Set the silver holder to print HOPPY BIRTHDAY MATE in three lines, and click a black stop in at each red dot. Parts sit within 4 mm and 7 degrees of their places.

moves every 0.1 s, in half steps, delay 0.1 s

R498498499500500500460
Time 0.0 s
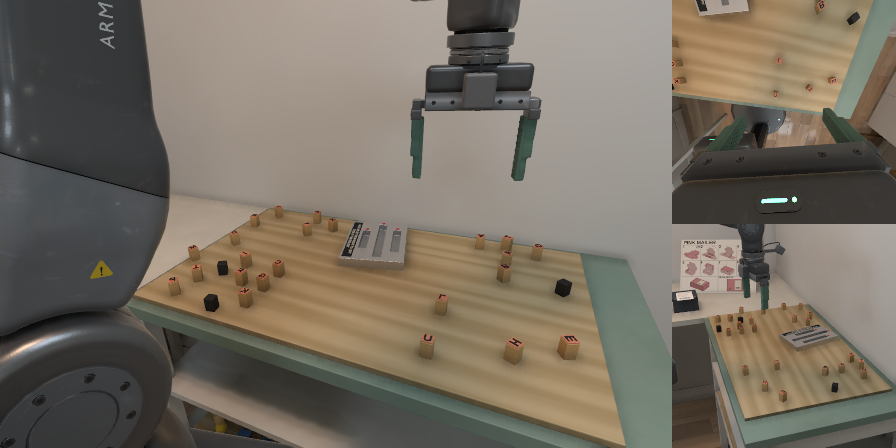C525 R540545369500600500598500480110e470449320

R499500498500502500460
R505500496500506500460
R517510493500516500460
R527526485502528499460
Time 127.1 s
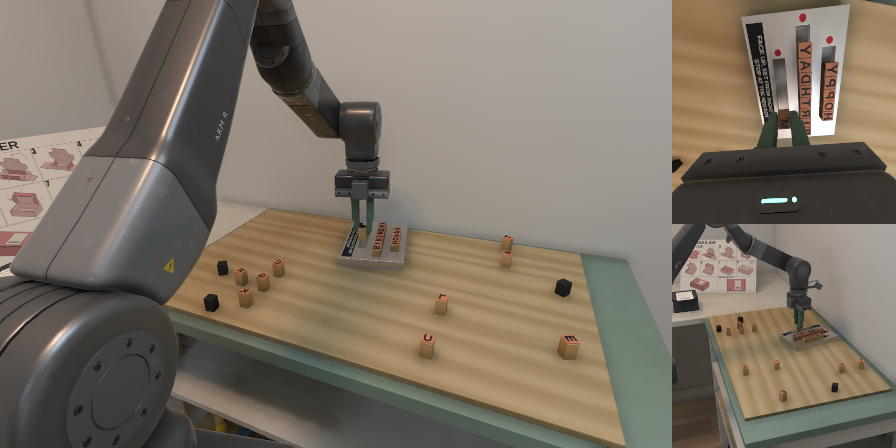C525 R512597443500600500598500479017e475483378

R498524499
R499522496
R498516494
R498512494
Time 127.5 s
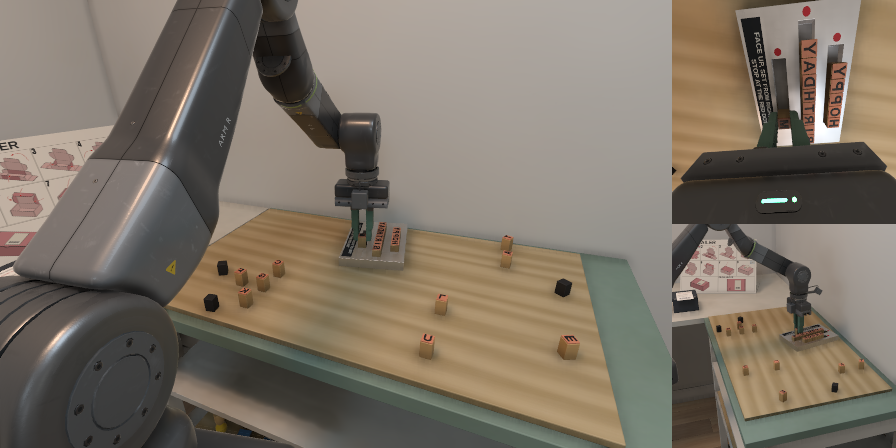C525 R512603443500600500598500480017e476485380

hold
hold
hold
R499500496498500501510
R499500496498500501508
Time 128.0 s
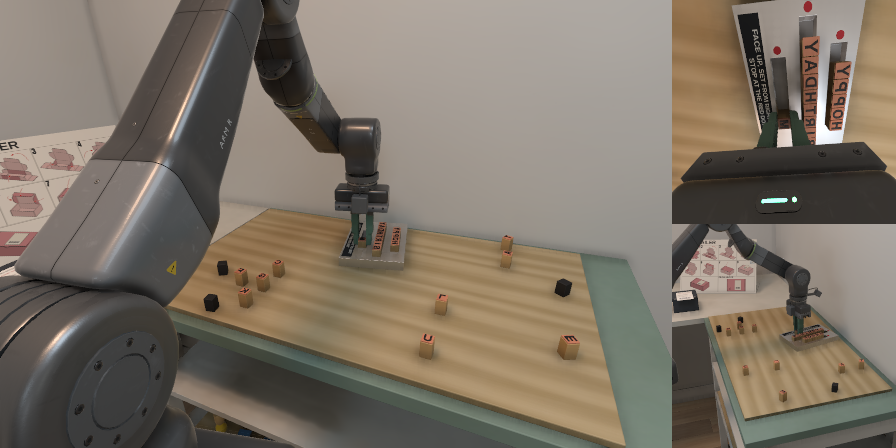C525 R512604442500600501598500480017e476486380

R499498496500500500500
hold
R499498498
hold
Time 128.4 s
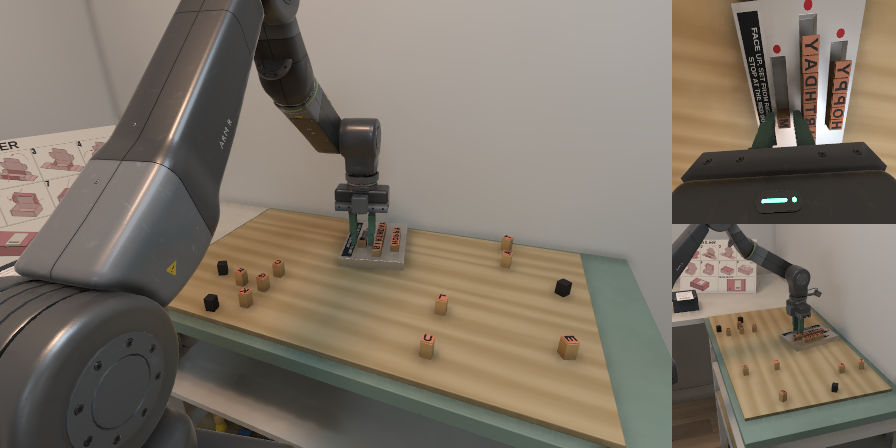C525 R512604442500600500598500480025e476486380

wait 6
R498498499
hold
hold
hold
R498490499
R499482498500502500500
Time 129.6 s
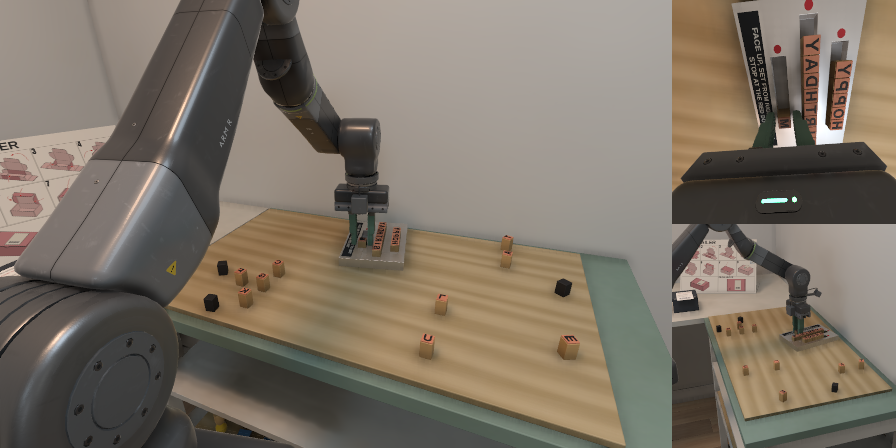C525 R511604442500600500598500480025e476486380

R505472496500512500500
R515466493500526500500
R536468489500554500500
R559476482500580500500
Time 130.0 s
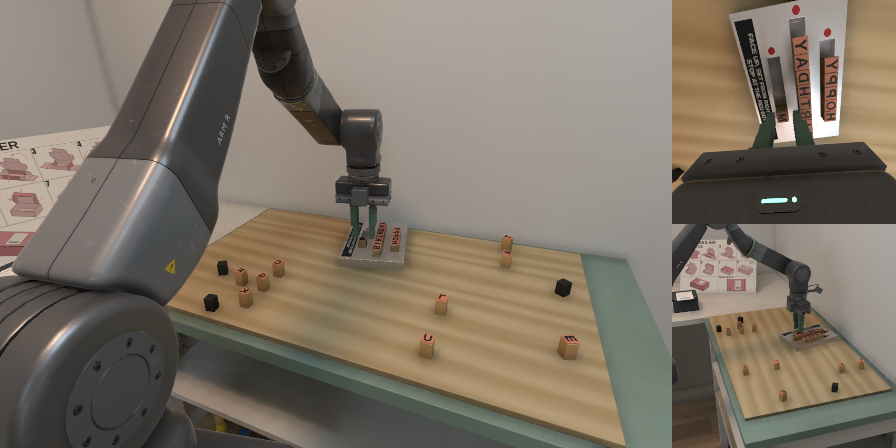C525 R513599442500600500596500470025e476483378

R576488477500594500500
R580496475498596499500
R582498475498596499500
R582498475499598498500
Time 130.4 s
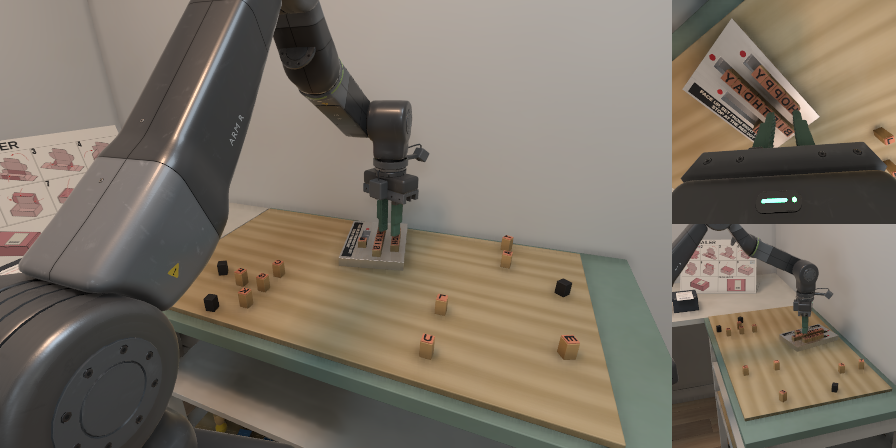C525 R528596437500600499558499418025e484484376

R582498475500598500500
R582498475500598500500
R582498475500598500500
R580500475498596501500
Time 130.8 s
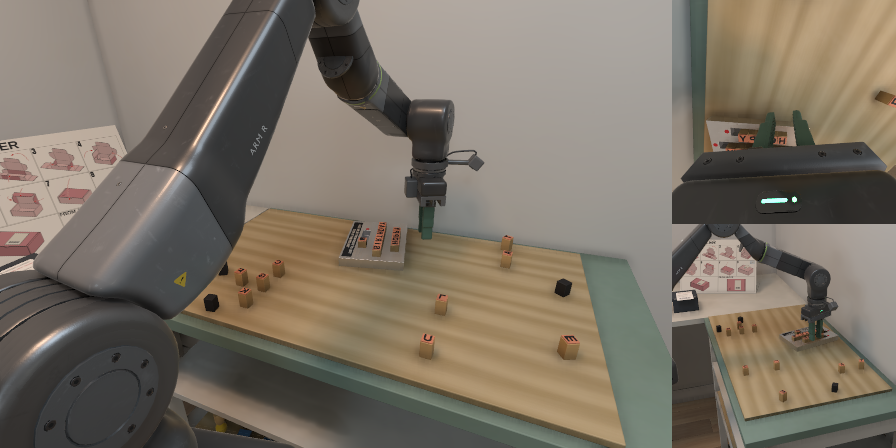C525 R546596432499600499489499401025e494488374

R581498477498596501500
R580500475498598499500
R580498475499598498500
R576498477500596500500
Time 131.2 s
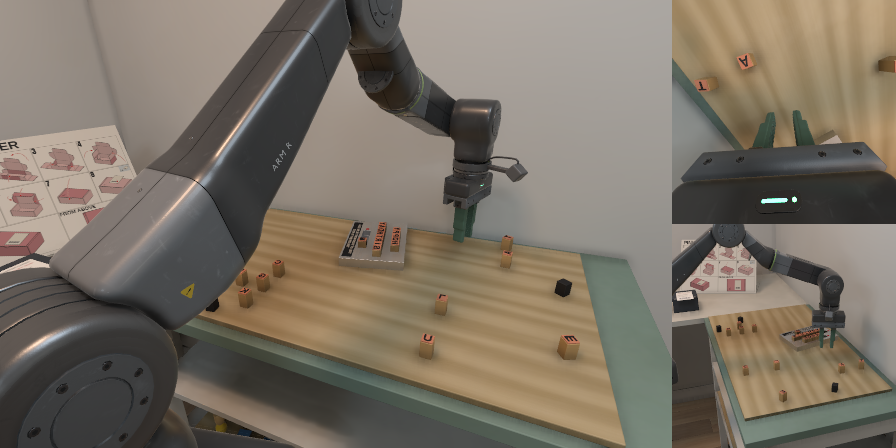C525 R564596427498600498425497434025e505494373

R567500479500596500500
R555504483500598500500
R542510487500596500500
R529514491500590500500
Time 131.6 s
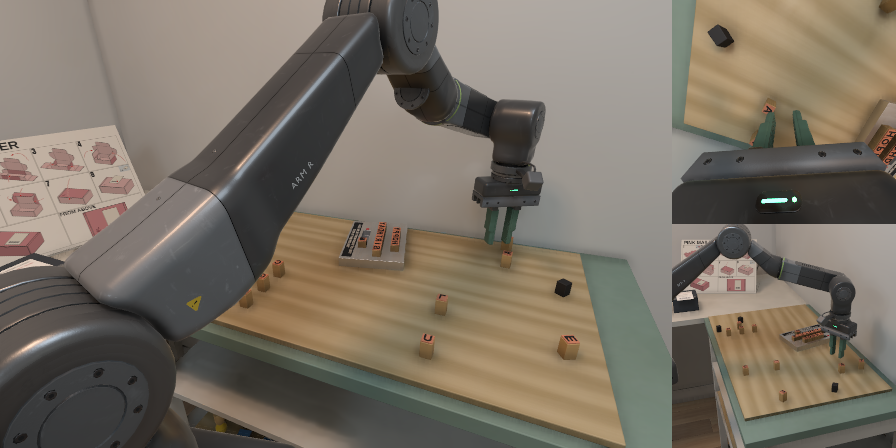C525 R579597423497600500400497500025e514501371

R515512495500566500500
R506506498500540500500
R499502498500518500500
hold
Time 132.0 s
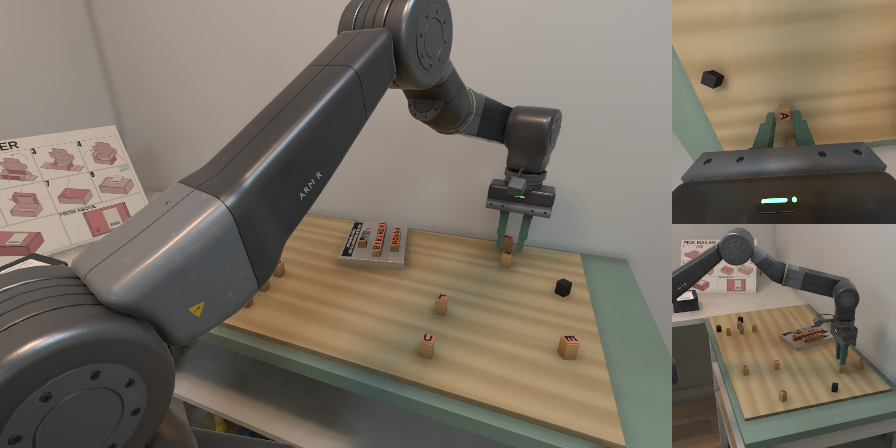C525 R584600422496600501413496548025e517504370

hold
hold
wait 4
R496504499
R494512502
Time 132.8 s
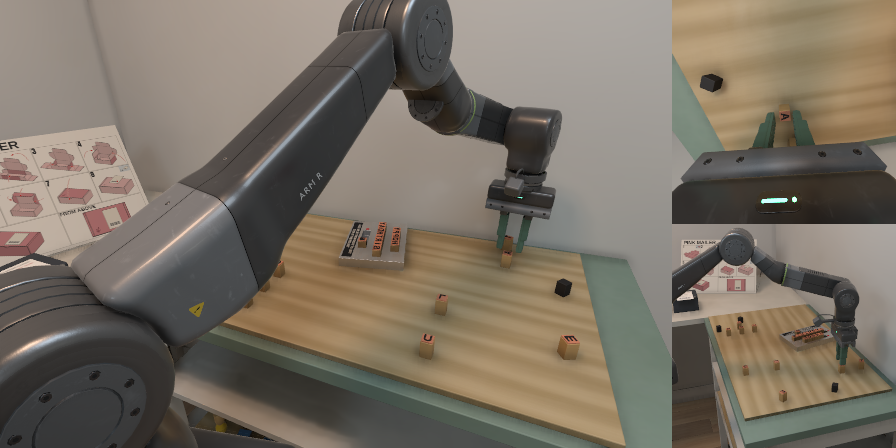C525 R584600422496600501414496550025e517504370

R494520502
R496522499
R498518499
R498512499
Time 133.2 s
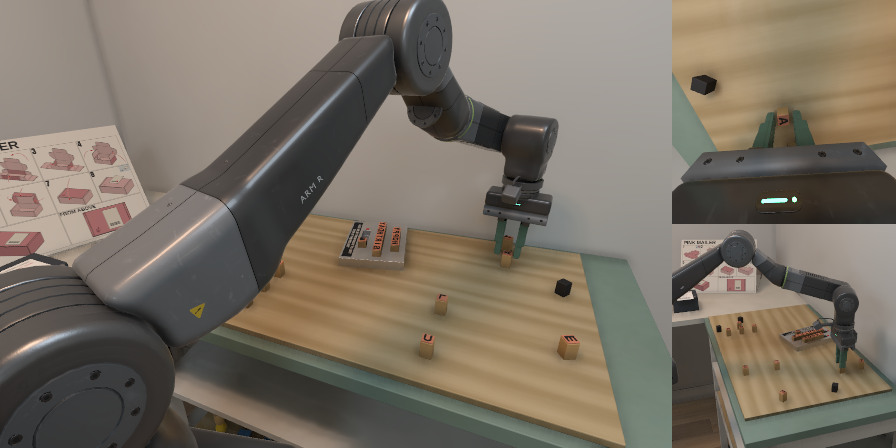C525 R583604422496600501414496550025e517506371

hold
hold
R498498499502500499475
hold
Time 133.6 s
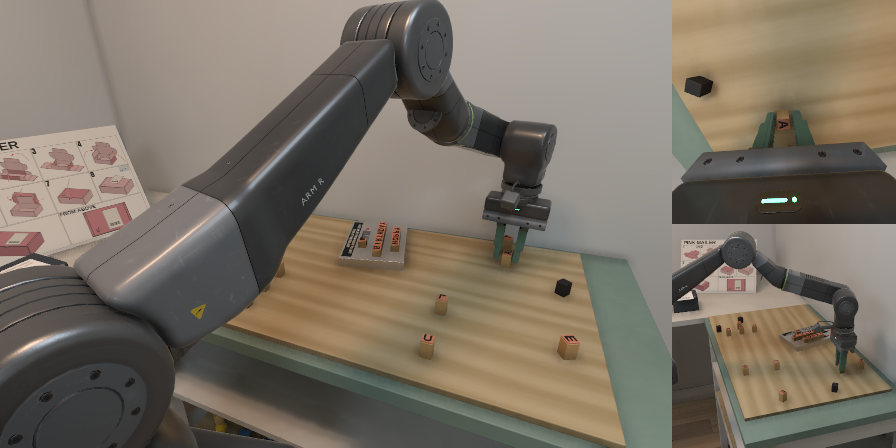C525 R583606422496600501414496550025e517507372

hold
hold
hold
hold
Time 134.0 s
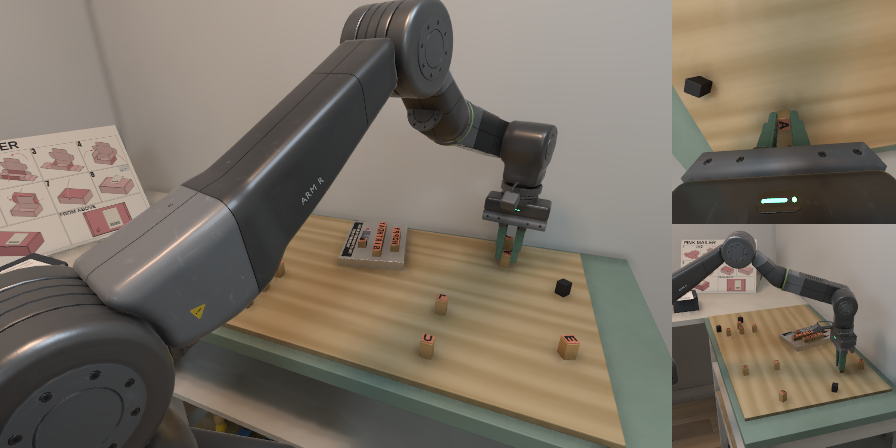C525 R583606422497600502414496550017e517507371

hold
hold
R499486498
R498474499
R496458499499494498500
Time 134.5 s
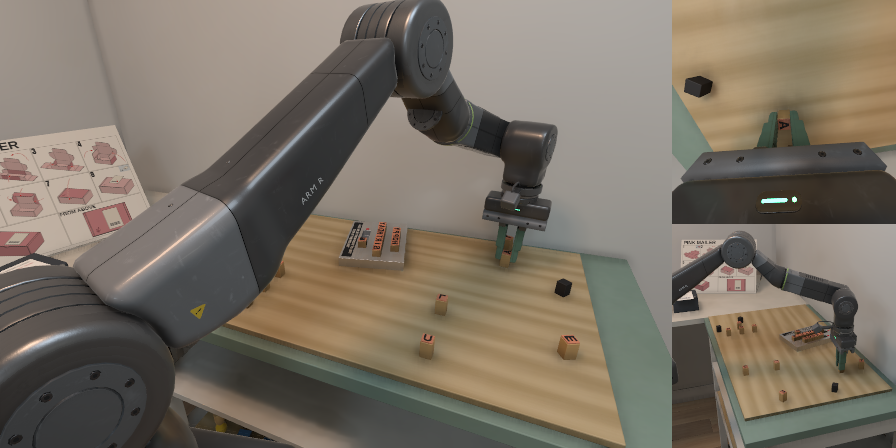C525 R583605422497600502414496550017e517506371

R488450502499484498500
R469450507500456500500
R448458516500428500500
R429474522499410498500
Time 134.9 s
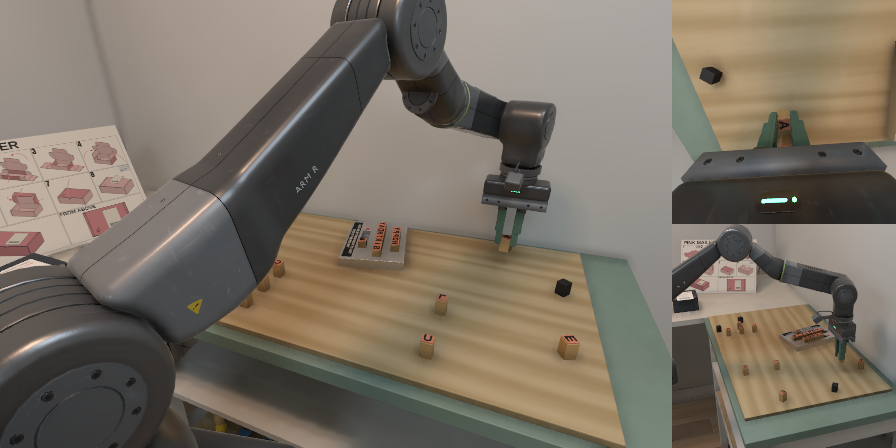C525 R581596423497600502407497536017e514501370

R418490525499404498500
R414498526500402500500
R414498526500400500500
R415496528500400500500
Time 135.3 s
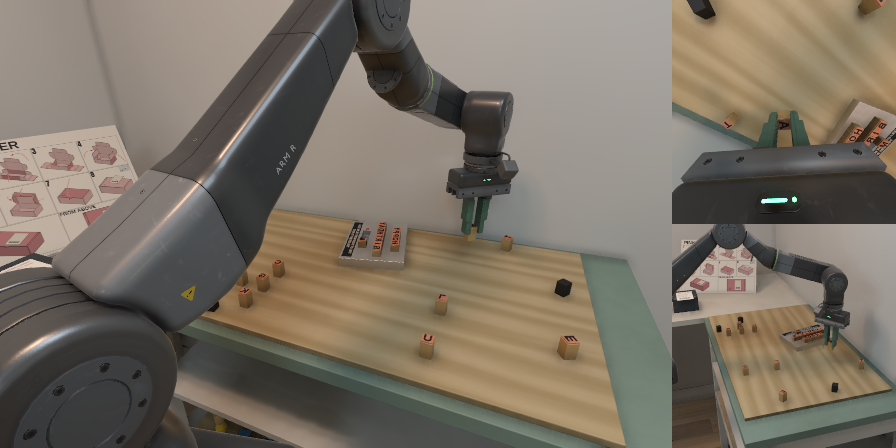C525 R564593429498600499406498467017e504493372

R415498528500400500500
R415498528502400499500
R414498526502400499500
R412498527502400499500
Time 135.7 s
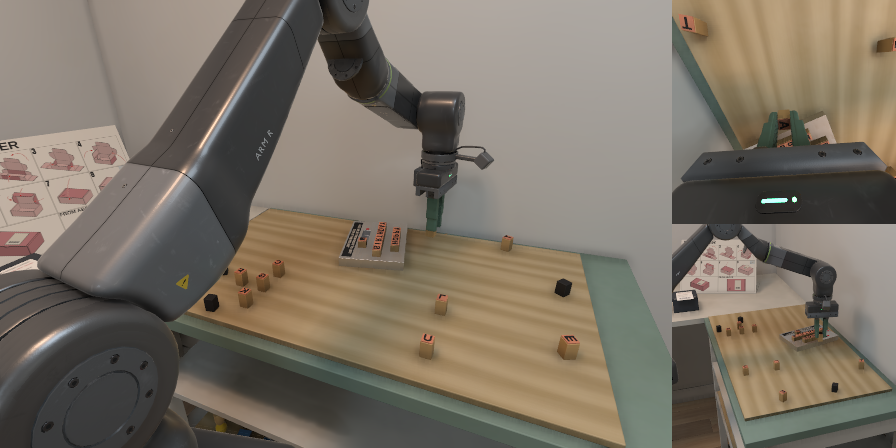C525 R546593435499600498453498412017e494488375

R413498529500400500500
R416498528500402500500
R420498527501402502500
R428500524502400501500
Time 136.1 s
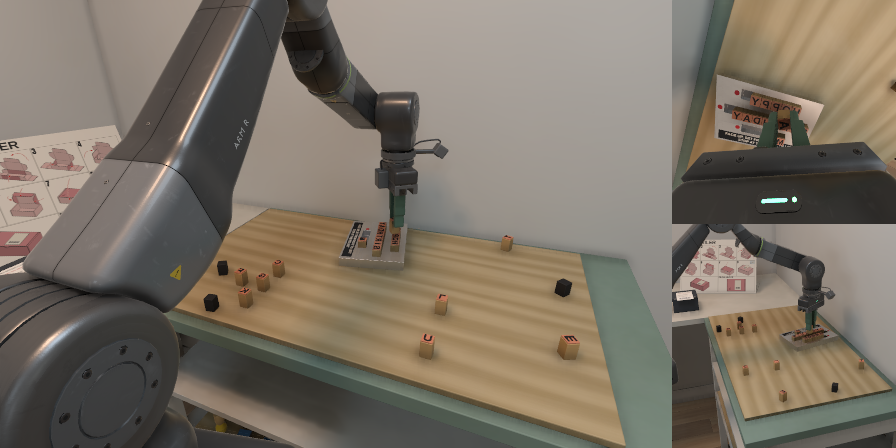C525 R528593442501600499526499403017e483485377

R439504519502400501500
R454508514501402502500
R467510510500408500500
R482510503500432500500
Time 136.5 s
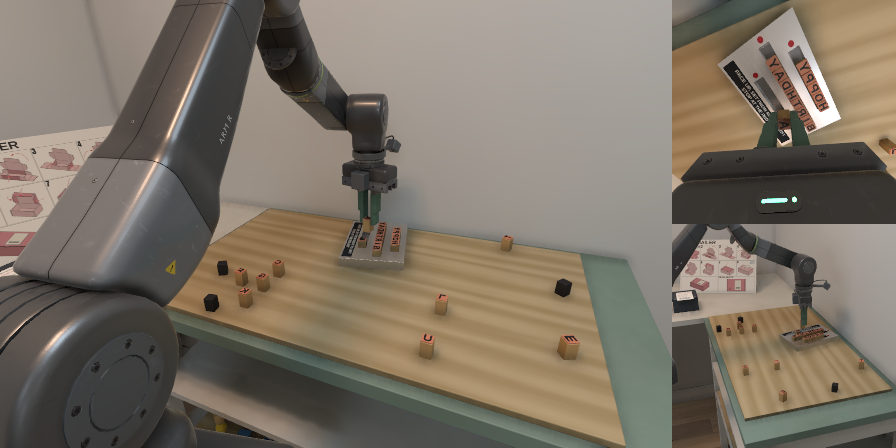C525 R515594446500600500584500446017e476484379

R492506500500458500500
R498502499500482500500
hold
R499498498500500500500
